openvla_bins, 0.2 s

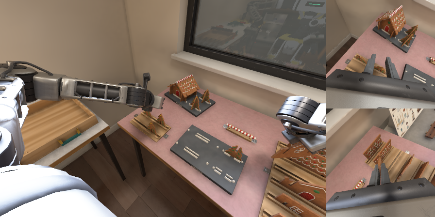R 458 108 431, 69 48 54, 10 67 -73, 5. L -27 -31 631, 29 3 96, 92 26 -29, 28. Base. Camera 564, 0 -74 -68

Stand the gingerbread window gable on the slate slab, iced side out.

115 118 130 128 105 110 0 128 128 128 128 128 128 66 128 128 128
